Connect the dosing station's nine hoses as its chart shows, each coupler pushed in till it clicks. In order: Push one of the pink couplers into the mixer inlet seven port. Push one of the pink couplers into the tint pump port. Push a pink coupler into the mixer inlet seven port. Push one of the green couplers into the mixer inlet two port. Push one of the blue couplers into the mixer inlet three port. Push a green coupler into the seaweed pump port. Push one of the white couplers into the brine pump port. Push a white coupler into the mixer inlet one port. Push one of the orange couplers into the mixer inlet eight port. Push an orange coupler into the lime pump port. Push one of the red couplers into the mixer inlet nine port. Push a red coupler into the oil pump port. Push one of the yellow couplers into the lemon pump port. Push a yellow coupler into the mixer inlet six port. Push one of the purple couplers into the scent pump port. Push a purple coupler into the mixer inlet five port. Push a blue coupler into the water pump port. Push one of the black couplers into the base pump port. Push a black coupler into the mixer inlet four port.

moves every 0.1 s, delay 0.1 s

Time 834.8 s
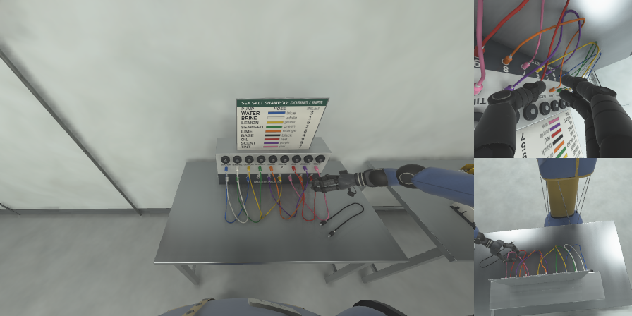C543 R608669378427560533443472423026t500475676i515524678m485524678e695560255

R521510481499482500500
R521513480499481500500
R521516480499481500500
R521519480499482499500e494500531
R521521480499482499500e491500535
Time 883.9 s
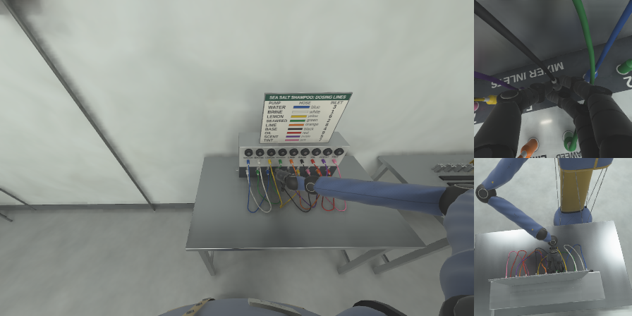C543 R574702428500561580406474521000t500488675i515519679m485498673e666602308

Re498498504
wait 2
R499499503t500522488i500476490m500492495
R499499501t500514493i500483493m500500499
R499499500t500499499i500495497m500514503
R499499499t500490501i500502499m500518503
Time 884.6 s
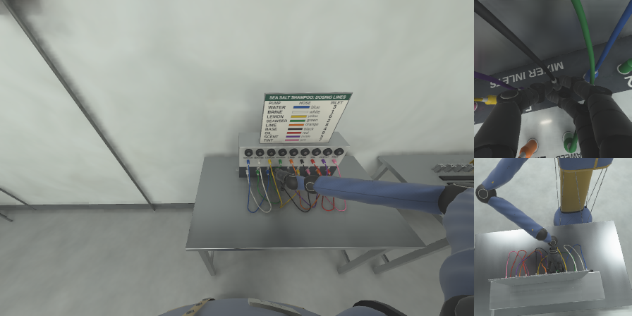C543 R574702428500561580406474521000t500488675i515519679m485498673e665601308

R499499498t500488501m500521504
R498499496t500489502i500502500m500520503
R497499495500502500500t500496501m500517503
R497499495m500513502
R496499495500502499500t500502500
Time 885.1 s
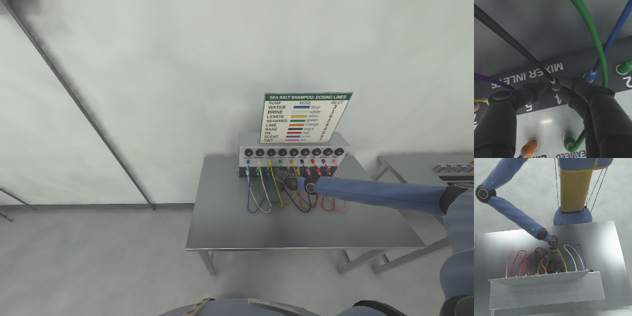C543 R574702427501560580406473521024t500475677i515521678m485523678e666602307

R496499495500502499500t500501500
R496499495500502499500m500502500
Rm500500501
Rm500498500
Rt500501500m500501500
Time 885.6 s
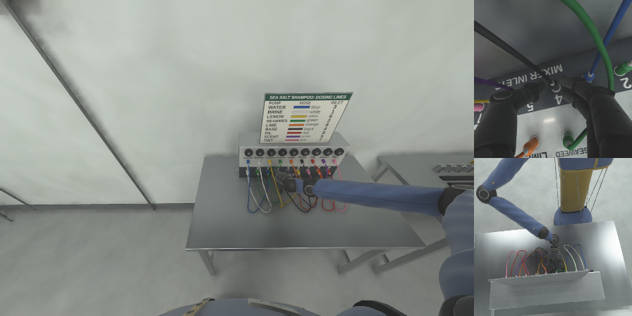C543 R573702425503560580407473524025t500477677i515521678m485528679e665603307

Rt500505500i500495500m500494499
Rm500493499
Rt500505500
Rt500505500i500495500m500495500
Rt500505500i500495500m500495500
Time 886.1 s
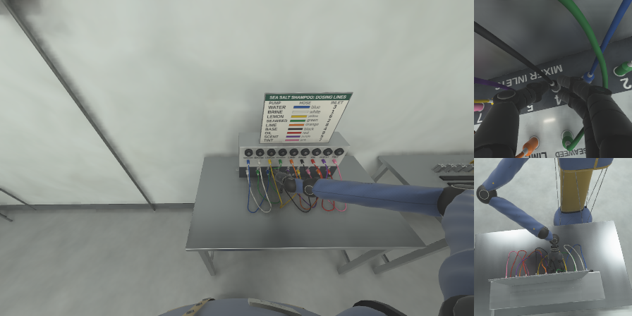C543 R573702425503560580407473524013t500482677i515517678m485519678e665603307

Rt500500499i500495500m500496500
Rt500499500i500495500m500495500
Ri500495500m500496500
Ri500495500m500496500
Ri500495500m500501500
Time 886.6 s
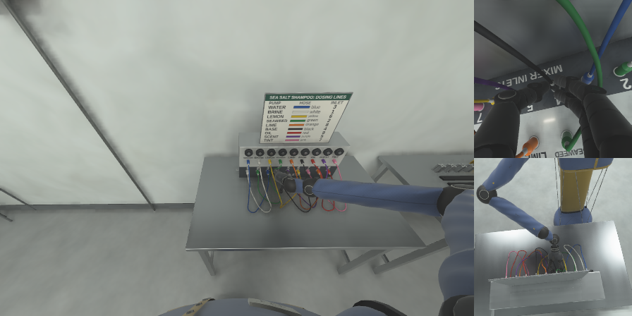C543 R573702425503560580406474524006t500482677i515510678m485512678e665603308

Ri500494500m500501500
Rt500502499i500497499m500499500
Rt500507498i500495498m500495499
hold
hold
Rt500506498i500495498
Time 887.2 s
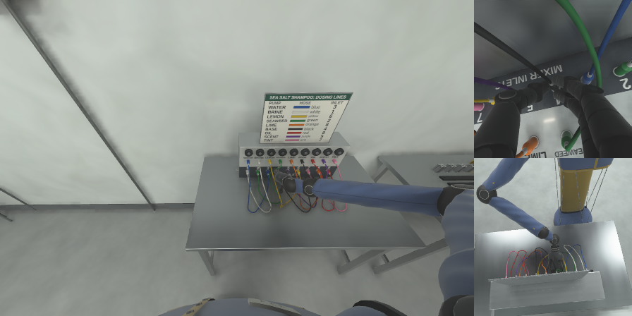C543 R573702425503560580406474524003t500484677i515507679m485512678e665603308

R500499501
R500499503
R500499505
R499499507
R499499508
R500499510
R500499511
